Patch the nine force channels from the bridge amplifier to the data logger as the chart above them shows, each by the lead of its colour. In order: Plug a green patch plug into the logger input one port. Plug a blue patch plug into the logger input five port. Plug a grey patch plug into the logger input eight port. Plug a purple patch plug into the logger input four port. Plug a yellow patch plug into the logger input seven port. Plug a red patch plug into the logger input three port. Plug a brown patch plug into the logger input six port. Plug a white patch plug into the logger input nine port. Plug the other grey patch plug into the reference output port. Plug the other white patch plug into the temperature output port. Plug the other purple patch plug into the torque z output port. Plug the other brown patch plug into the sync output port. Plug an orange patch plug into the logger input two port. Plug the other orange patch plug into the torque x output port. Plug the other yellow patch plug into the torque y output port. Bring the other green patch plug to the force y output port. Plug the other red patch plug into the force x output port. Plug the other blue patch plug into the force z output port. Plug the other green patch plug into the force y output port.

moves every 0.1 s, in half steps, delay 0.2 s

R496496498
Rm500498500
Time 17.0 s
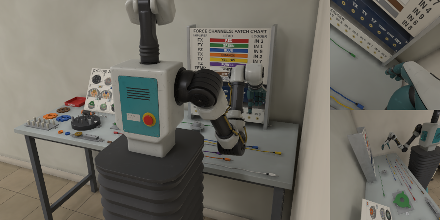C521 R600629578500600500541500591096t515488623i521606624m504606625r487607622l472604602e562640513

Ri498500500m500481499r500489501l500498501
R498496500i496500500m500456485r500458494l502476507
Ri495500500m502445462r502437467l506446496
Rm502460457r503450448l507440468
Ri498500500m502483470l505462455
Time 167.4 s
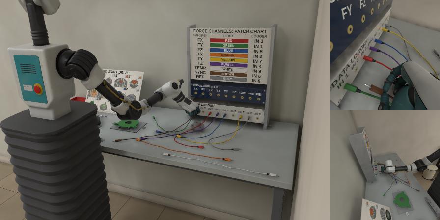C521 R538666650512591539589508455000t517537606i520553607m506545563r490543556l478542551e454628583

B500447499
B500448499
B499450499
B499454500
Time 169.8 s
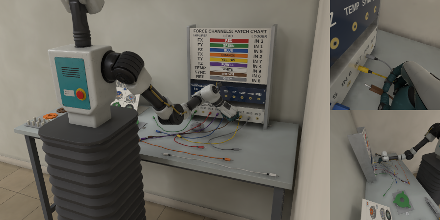C521 R586667631512591539589508455000t517537606i520553607m506545563r490543556l478542551e503627562

R503526516
R501514506
hold
hold
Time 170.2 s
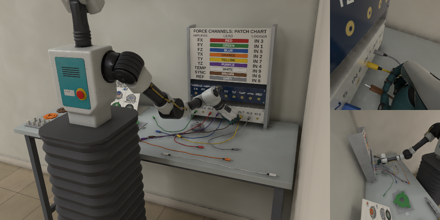C521 R588674635511591539589508455000t517537606i520553607m506545563r490543556l478542551e504622568

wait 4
R498496498
hold
hold
R503496506500506500500
R505496512500512500500
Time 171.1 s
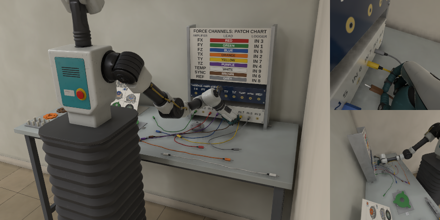C521 R588674635512591539589508455000t517537606i520553607m506545563r490543556l478542551e504622569

R503494516
R501496512
R501496508
R501494506
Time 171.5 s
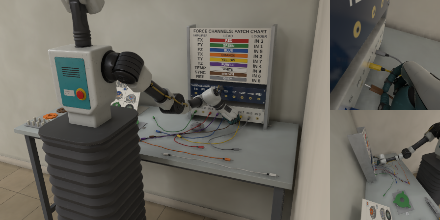C521 R589674637513591538586508450000t517537606i520553607m506545563r490543556l478542551e505618573

R498490502504496498500
R498484500506492497500
R498482498508490495500
R500480498508490495500
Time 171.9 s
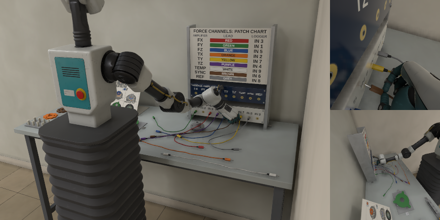C521 R589674639514591540587508452000t517537606i520553607m506545563r490543556l478542551e505617574

R498480500510490495500
R500478500510490495500
R498484502
R498492504
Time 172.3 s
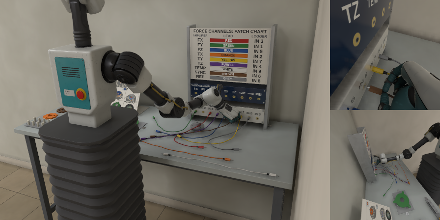C521 R590671638513588545590508458000t517537607i520553608m506545563r490543556l478542551e504621569

R499496506
hold
R499494506
hold
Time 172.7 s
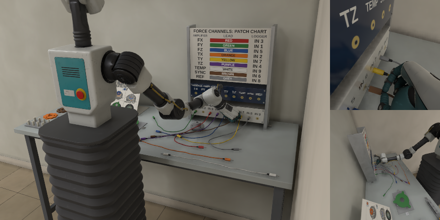C521 R590671638513587547591508460000t517537606i520553608m506545563r490543556l478542551e504623567

hold
R499492510
R499492516
R500490520
R500490522
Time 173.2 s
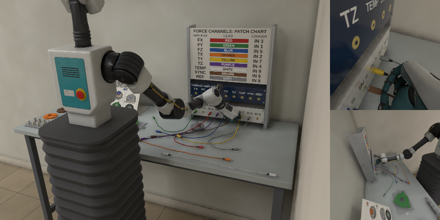C521 R590671639513587547591508460000t517537606i520553608m506545563r490543556l478542551e505622568

R502490526
R503490530
R503490530
hold
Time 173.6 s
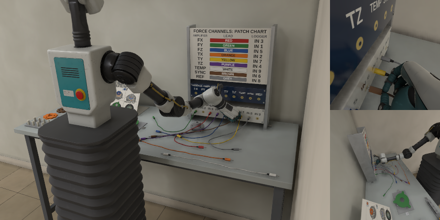C521 R590671639513588546591508459000t517537606i520554607m506545563r490543556l478542551e505620571

hold
R499490512
R494490499i501492497
R494492497t501506497i500493497
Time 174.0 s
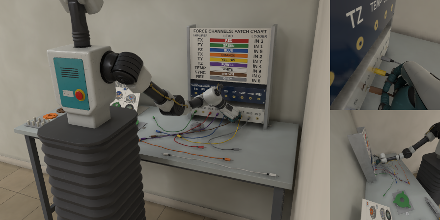C521 R590671639513588546591508459000t517537606i520554607m506545563r490543556l478542551e505620570

R494494499500498500500i500493497
R496496500i501494497
Rt501505497i501494497
hold
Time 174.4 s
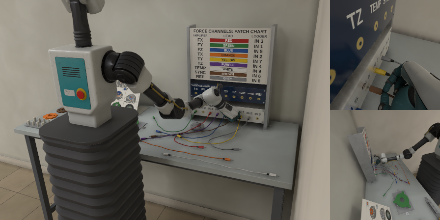C521 R590670640513587547591508460000t517537606i519553608m506545563r490543556l478542551e504622568

hold
Ri501495497
Rt501505498
Rt501504498i501496498m500500501
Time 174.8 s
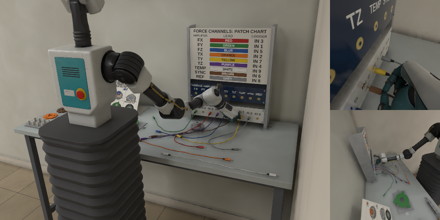C521 R590670640513587547591508460000t517537606i519553608m506545563r490543556l478542551e504622568

R498496496t501503499i501497499m500499502r500499502l501500501
Rm500499503r500499503l501499503
Ri500497498m500499503r500499503
Rm500500503l500499502
hold
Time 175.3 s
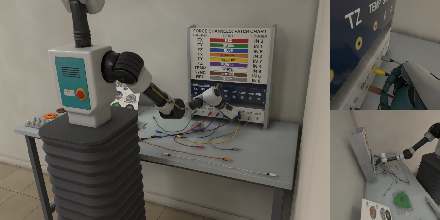C521 R590670639513587547591508460000t518537607i519553609m506544565r490542558l479541553e505622568

hold
R498494504t500504498i501496498r500500501
R497492512r499500500
R498490520m500500499r500500499
R499488528t501505497i501495497m500500498l500501499
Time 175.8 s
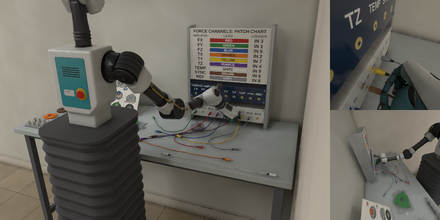C521 R590670639513587547591508460000t518537607i519553608m507544567r490542559l478540554e505622568

R501488528t501506497i501494497m500500497r500501498l501501498
Rt501507497i501493497r500501498
Ri502492496m500501498r500501498l500501498
Rt501508496
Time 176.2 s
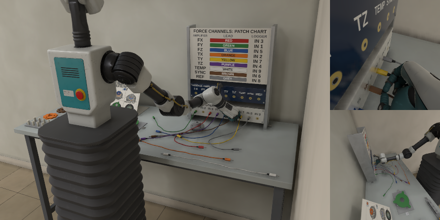C521 R590670641513588547591508460000t517537606i519554608m507544565r490542558l478541553e505619571

Ri501491495
Rm500500499r500500499
hold
hold
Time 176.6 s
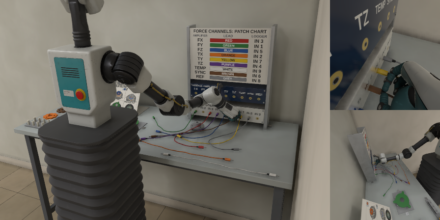C521 R590670641513588546591508460000t517537606i519554608m507545563r490543556l478542551e505619571

R501494506
R500498498
R499498492
R497498490
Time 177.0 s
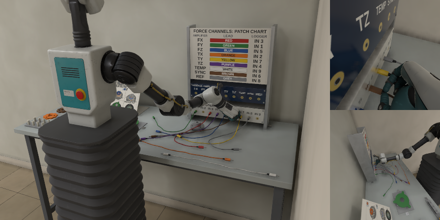C521 R590670641513587547591508460000t517537606i519554608m507545563r490543556l478542551e505620571

hold
hold
hold
R498496498t500507496i501493496m500500501r500500501l500500501
